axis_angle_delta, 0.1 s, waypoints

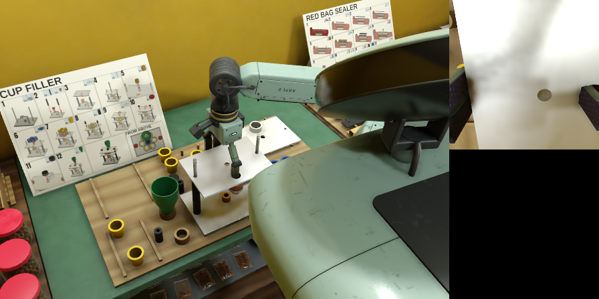R 592 50 153, 0 0 -100, -99 -13 0, 102. Base. Camera -91 338 864, 68 -29 -67, -38 -93 2

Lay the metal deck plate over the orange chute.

position: 0.0 0.0 -0.2; rotation: 0.48 -0.12 0.87 0.5; gripper: 11.2
base: 0.0 0.0 0.0
